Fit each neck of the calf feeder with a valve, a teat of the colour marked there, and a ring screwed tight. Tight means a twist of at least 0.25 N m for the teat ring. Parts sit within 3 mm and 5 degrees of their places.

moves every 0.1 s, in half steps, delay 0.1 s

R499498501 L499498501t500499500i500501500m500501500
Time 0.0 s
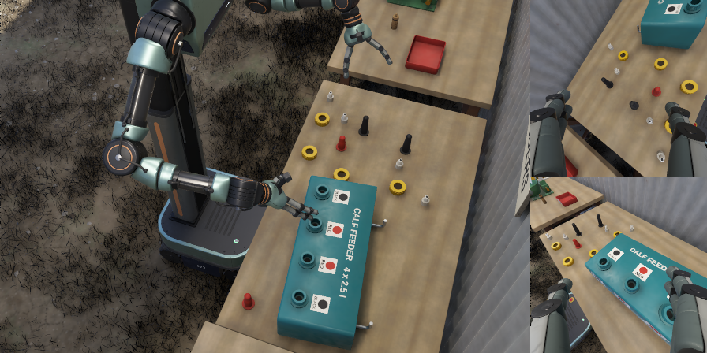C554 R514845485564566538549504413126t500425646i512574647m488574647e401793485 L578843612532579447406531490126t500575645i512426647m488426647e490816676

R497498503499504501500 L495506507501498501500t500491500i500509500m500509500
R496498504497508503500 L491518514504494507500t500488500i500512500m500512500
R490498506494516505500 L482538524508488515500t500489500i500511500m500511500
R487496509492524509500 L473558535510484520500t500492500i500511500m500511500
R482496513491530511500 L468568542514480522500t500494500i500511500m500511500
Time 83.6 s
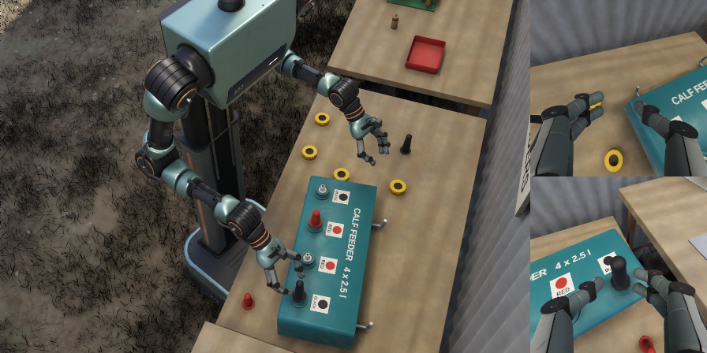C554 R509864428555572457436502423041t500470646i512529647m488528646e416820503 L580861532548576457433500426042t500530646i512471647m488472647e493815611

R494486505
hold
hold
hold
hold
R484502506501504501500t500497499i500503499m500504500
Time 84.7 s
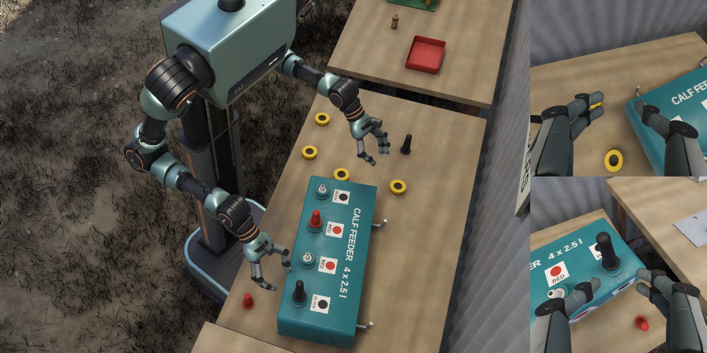C554 R497867432548575454429502430049t500466645i512533647m488532646e407816507 L580861532548576457433500426042t500530646i512471647m488472647e493815611

R434576522504518504500
R439576519504518504500
R442574519504518504500
R448566517503516506500
R460552515503512506500
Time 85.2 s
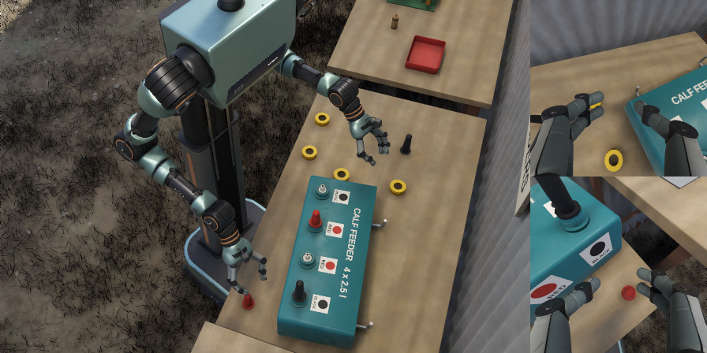C554 R479888437536579450418502443050t500466645i512533647m488533646e401812513 L580861532548576457433500426042t500530646i512471647m488472647e493815611

R474532510503508503500
R487516506
R499504501500502500500
hold
R500498500
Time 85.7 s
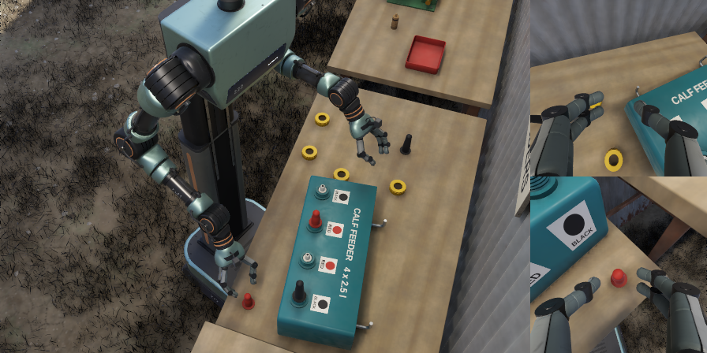C554 R472896440531580449414500449050t500466645i512533647m488533646e401812515 L580861532548576457433500426042t500530646i512471647m488472647e493815611

R500500500
R503508497
R506520492t500504500i500496500m500496500
R506534492t500505500i500495500m500495500
R506544492499500501500t500501500i500499500m500499500
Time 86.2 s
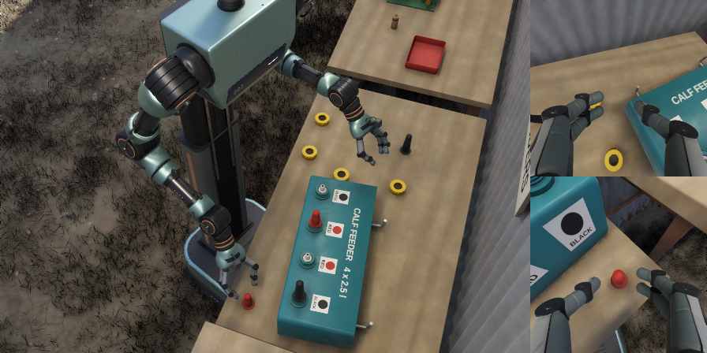C554 R473898439531580449414500449048t500467645i512532647m488532646e403813514 L579861532548576457433500426042t500530646i512471647m488472647e493815611

R505544490t500505499i500496499m500496499
R505536490t500502500i500498500m500499500
R505530493t500505499i500496499m500496499
R504522496t500505500i500494500m500494500
R501512499t500511500i500489500m500489500
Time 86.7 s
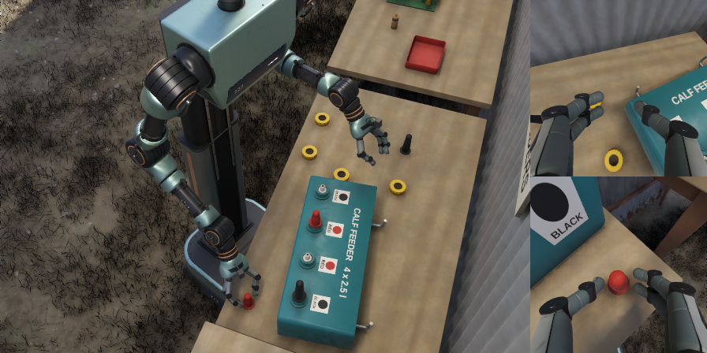C554 R475909436530580448414499449038t500472645i512527646m488528646e409817511 L580861532548576457433500426042t500530646i512471647m488472647e493815611

R500502500t500510501i500489501m500490501
Rt500510500i500490500m500489500
Rt500499499i500501499m500501499
Rt500502498i500500498m500500498
hold
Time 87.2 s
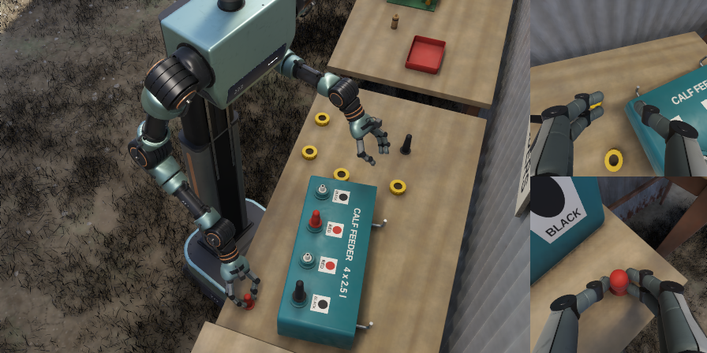C554 R475911436530580448414500449020t500481646i512518647m488518647e411817510 L580861532548576457433500426042t500530646i512471647m488472647e493815611

Rt500506498i500495499m500496499
Rt500505499m500495500
hold
hold
R499482501500498500500t500505499
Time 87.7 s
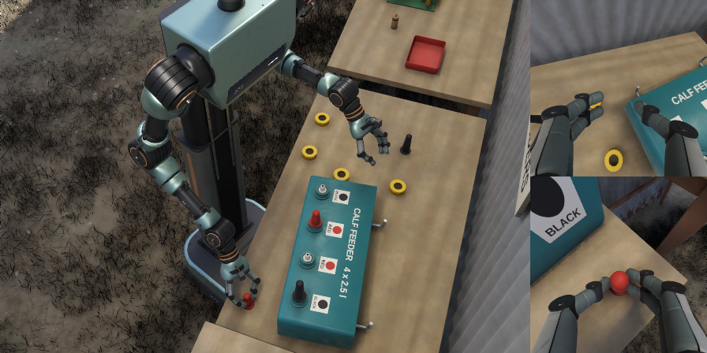C554 R475911436530580448414500449019t500482645i512517646m488518646e411817510 L580861532548576457433500426042t500530646i512471647m488472647e493815611

R501462501501494501500
R512440505503486503500
R524422508503476503500
R535412515504470504500
R544410517504466504500
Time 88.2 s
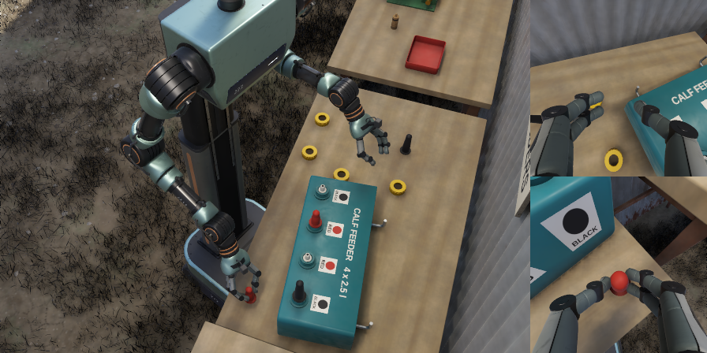C554 R478899437534581453420499440018t500482645i512517646m488518647e405814511 L580861532548576457433500426042t500530646i512471647m488472647e493815611

R547408517503468503500
R549410518503470500500
R550410520503470500500
R553414520500472500500
R553426520500470500500
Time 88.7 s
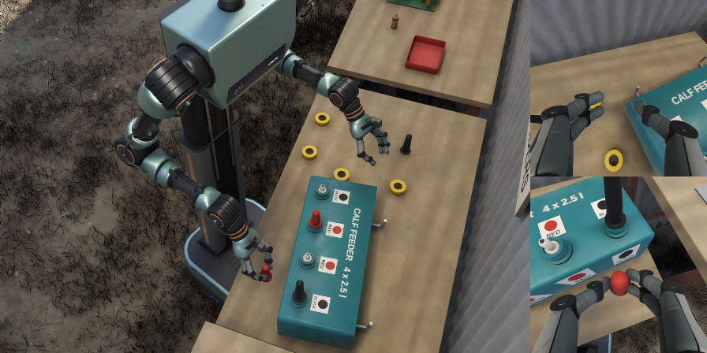C554 R491874442544584467441499419018t500482645i512517646m488518647e403814509 L580861532548576457433500426042t500530646i512471647m488472647e493815611

R554440521501466499500
R556468520500464497500
R561492523500464497500
R568508528500468497500
R575514530499474496500m500495498
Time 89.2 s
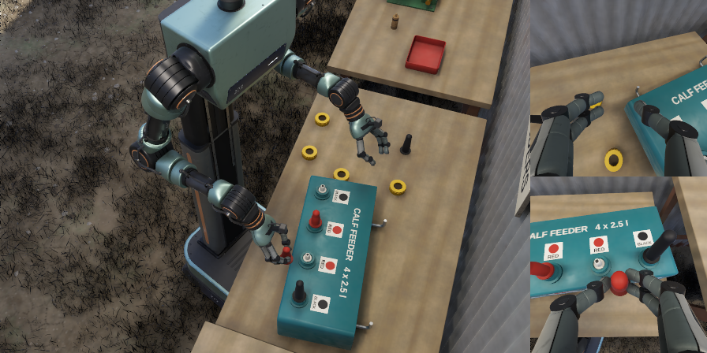C554 R506862448553583482469499405018t500482645i512517646m488518647e414818509 L580861532548576457433500426042t500530646i512471647m488472647e493815611

R561514526497482497500
R539508516499490499500
R516504509
R503500503501498499500
hold
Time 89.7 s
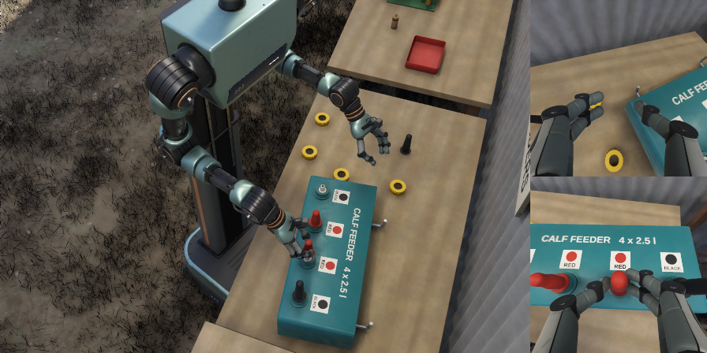C554 R520865454557582490484499401017t500482645i512517646m488517646e429821515 L580861532548576457433500426042t500530646i512471647m488472647e493815611

hold
R497508500499500499500
R497520500500500497500
R497524500
R497524500
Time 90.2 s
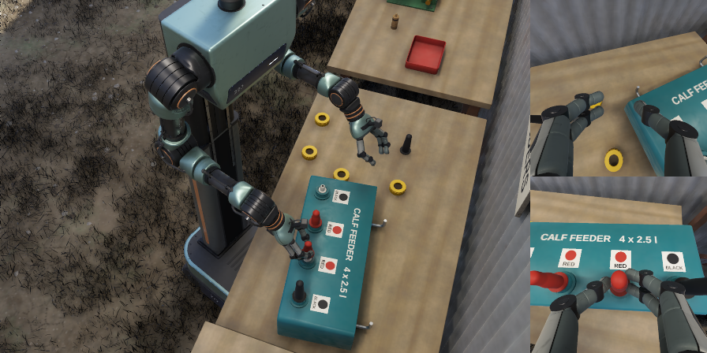C554 R520867454558581490484500401017t500482645i512517646m488517646e428821514 L580861532548576457433500426042t500530646i512471647m488472647e493815611

R497524500
R499522501
Rt500505499m500498500
hold
R500504500
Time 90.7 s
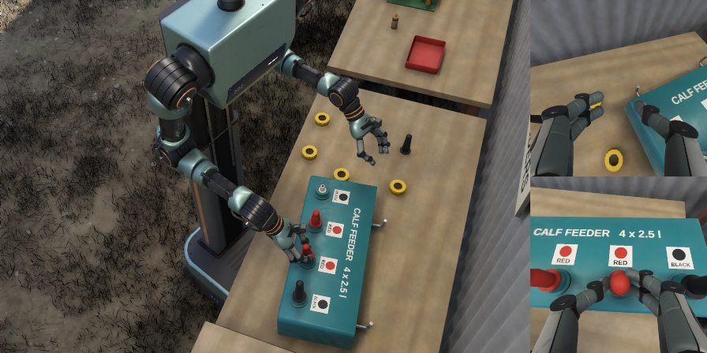C554 R520872454558581490484500401017t500482645i512517646m488517646e427821513 L580861532548576457433500426042t500530646i512471647m488472647e493815611

hold
Rt500504498i500498499
R500498500500502500500t500502500i500499500m500499500
Rt500499500i500500499m500501500
Rt500498500i500502500m500502500
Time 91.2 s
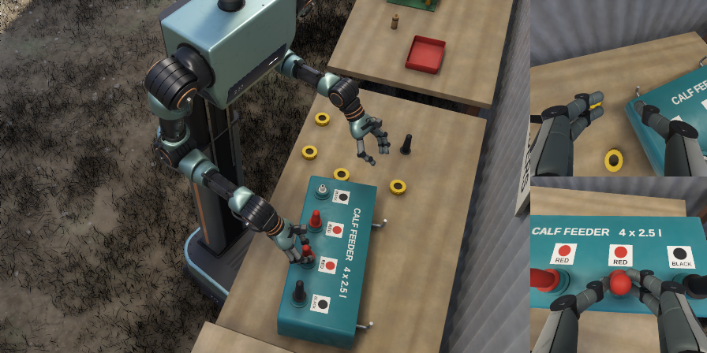C554 R520873454558581490484500401019t500482646i512518647m488518646e428821513 L580861532548576457433500426042t500530646i512471647m488472647e493815611

R499496501t500497500i500503500m500503500
R493488501t500496500i500504500m500504500
R487478504t500490500i500509500m500510500
R481464503m500508500
R477456504i500506500
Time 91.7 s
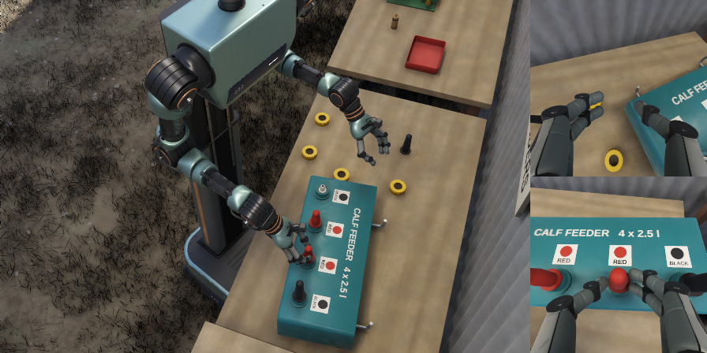C554 R519870454558581490483500401031t500475646i512523646m488523647e426821514 L580861532548576457433500426042t500530646i512471647m488472647e493815611

R480460505
R487472504
R491484502
hold
hold
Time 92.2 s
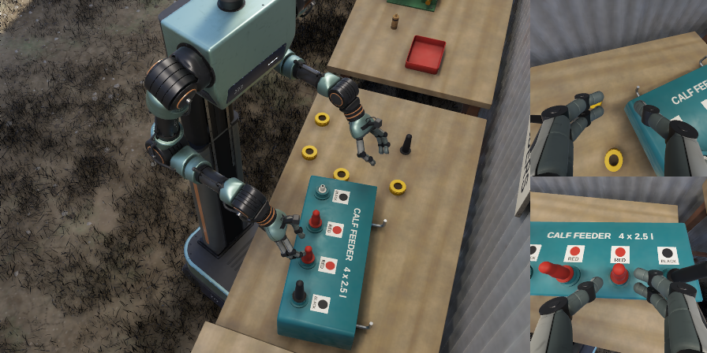C554 R514862455558581490483500401042t500469646i512529647m488529647e422820514 L580861532548576457433500426042t500530646i512471647m488472647e493815611

hold
hold
R490500501500508500500 L508506515500494500500t500503500i500496500m500496500
R474498501500516500500 L518514529501488501500t500504500
R454498503499526499500 L531526547503480503500i500496500m500496500
R442498504499534499500 L543534563501472504500
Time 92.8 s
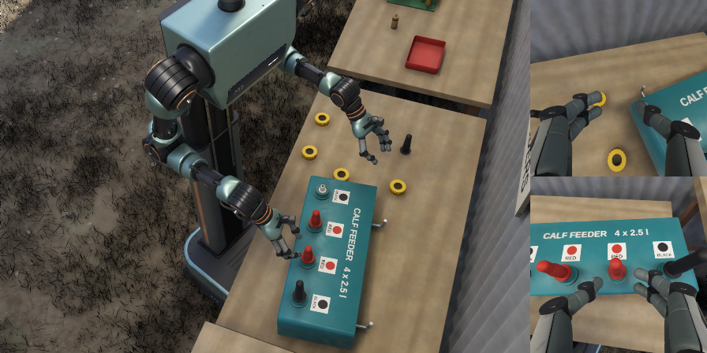C554 R511862455557581486475500403042t500469646i512529647m488529647e420819515 L583864536550577460438500422048t500533646i512468647m488469647e495815614

R433498503497540497500 L550540574501466501500
R429498502496542496500 L554544578501464501500
R432498502497540494500 L555544577501464501500
R436498501496538493500 L556544578501464499500
R452500500497530494500 L555544577501464499500
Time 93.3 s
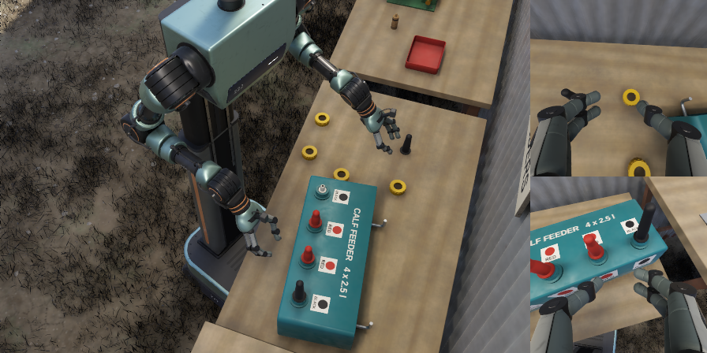C554 R493861455551578464442500419042t500469646i512529647m488529647e405810527 L597875557558578478466499406050t500534646i512467647m488467647e510812626

R470500500497520497500 L552544574501464499500
R483500499 L551542572500464497500
L546538564499468496500
R499500499500500500500 L535528549500476494500
L522516531500484497500
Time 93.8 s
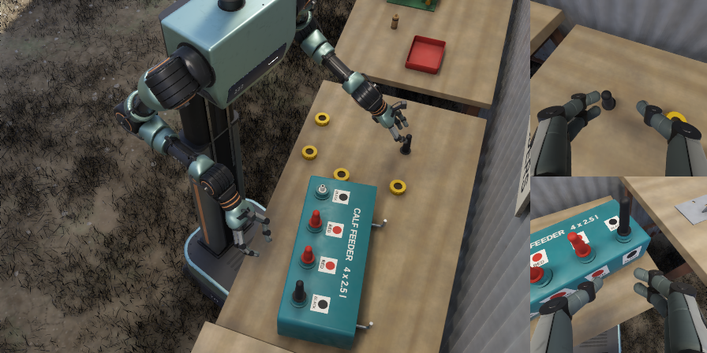C554 R487861455547577456432500426042t500469646i512529647m488529647e400805532 L611887577564577497496499400050t500534646i512467647m488467647e520811629

L509508516
hold
hold
L499498499
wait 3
R500498497 L500500497
hold
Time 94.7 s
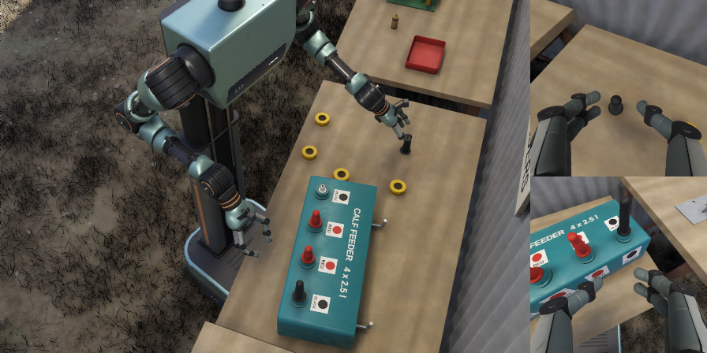C554 R487861455547577456432500426042t500469646i512529647m488529647e400805532 L613889580564576500501500400050t500534646i512467647m488467647e522811628

hold
hold
L501514504t500499500i500501500m500501500
L503532506501500499500t500495499i500504499m500504499
L504554504t500496500i500504500m500504500
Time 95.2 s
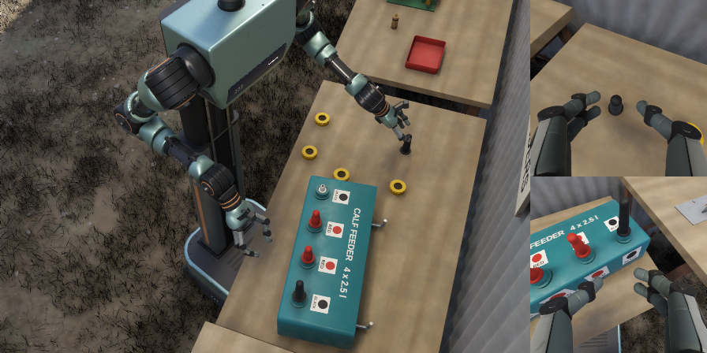C554 R487861454547577456432500426042t500469646i512529647m488529647e400805532 L614891580564576500501500400049t500533646i512467647m488467647e522812628

L507568502t500498500i500502500m500502500
L508564500t500495499i500504499m500504499
L510550499t500498500i500501500m500501500
L510538499t500495499i500504499m500504499
R499500501 L508526500t500494501i500506501m500506501
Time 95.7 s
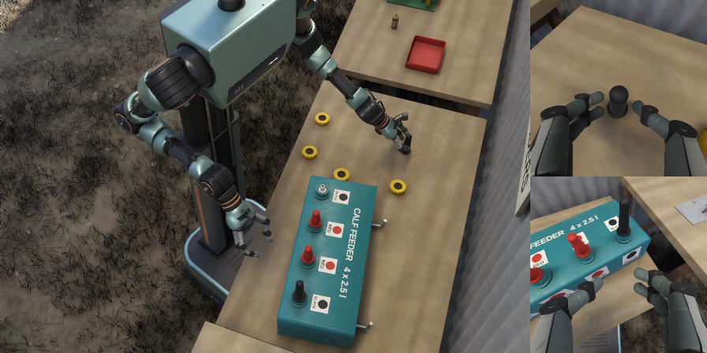C554 R487861454547577457432500426042t500469646i512529647m488529647e400805532 L616907581565576501501500400039t500528645i512472646m488472646e524817617

L504512502t500489501i500511501m500511501
Lt500489501i500511501m500511501
Lt500495500i500511500m500511500
Li500502499m500503499
Lt500494497i500503498m500504498
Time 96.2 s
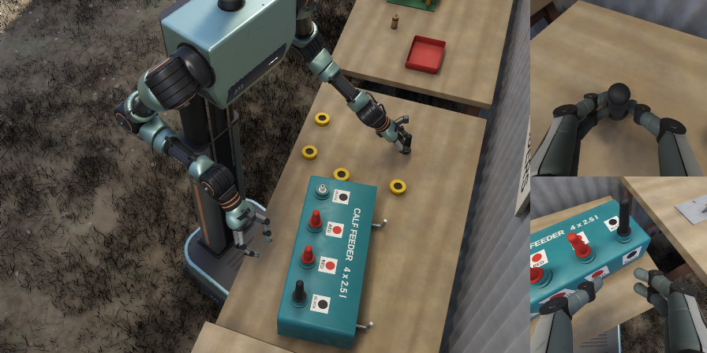C554 R487861454547577456432500426042t500469646i512529647m488529647e400805532 L617910581565576501501500400021t500520647i512482648m488482648e526818615

Lt500491497
Lt500492497i500504498m500505498
Lm500506498
L499498499i500505499
hold
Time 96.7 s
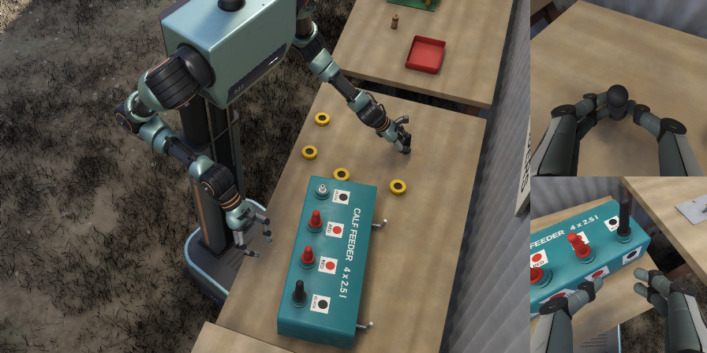C554 R487861454547577456432500426042t500469646i512529647m488529647e400805532 L617910581565576501501500400019t500517646i512482647m488481647e526818615

L499496499
L500482500501502501500
L497468500503506503500
L488456492507516507500
L474450480509528513500
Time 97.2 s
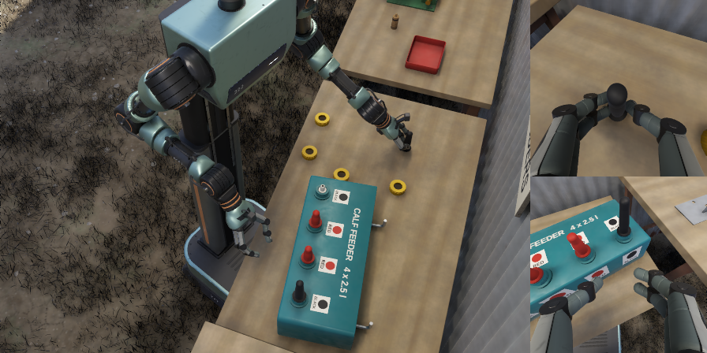C554 R487861454547577457432500426042t500469646i512529647m488529647e400805532 L617905580563577500498502400018t500517645i512482647m488482647e525817617

L459452469509536516500
L447456459509538516500
L443458454508540515500
L445458453508542515500
L445458453506542513500
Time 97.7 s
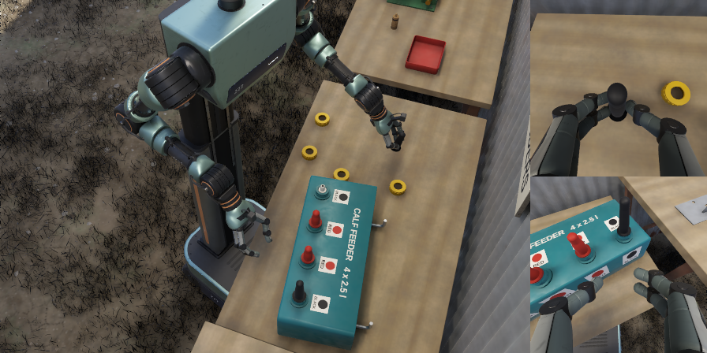C554 R487861454547577456432500426042t500469646i512529647m488529647e400805532 L604893570550586487463507407018t500517645i512483647m488482647e522812627

L444460456505542512500
L444460456505542512500
L444458456504542510500
L446460454501542510500
L443460454500544508500
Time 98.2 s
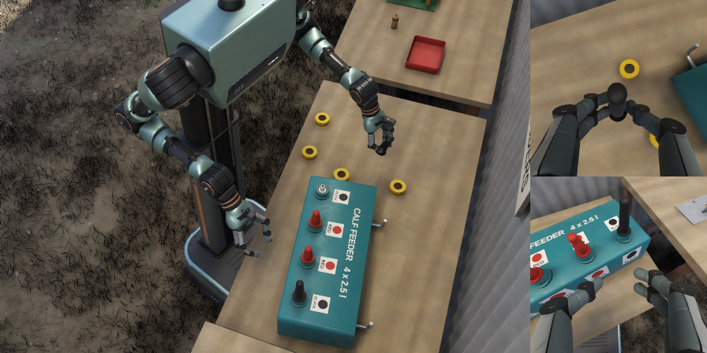C554 R487861454547577456432500426042t500469646i512529647m488529647e400805532 L589882558533591475430506429018t500517645i512483647m488482647e519810630

L446460454498542507500
L446460454497542508500
L445460453497542508500
L440458451494542505500
L435456448493542504500
